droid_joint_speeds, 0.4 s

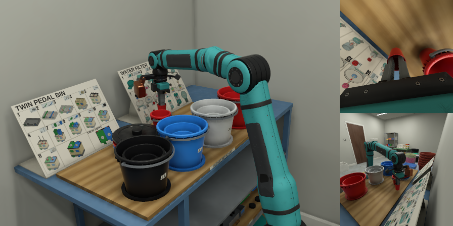R joints 18 15 84 0 81 -78, 777 -236 111, 0 0 -100, -87 50 0, 12. Camera -248 1043 722, 56 -74 -37, -80 -59 -4

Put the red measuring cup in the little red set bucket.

[-0.09, -0.16, -0.09, 0.00, 0.24, 1.45, 0.87]
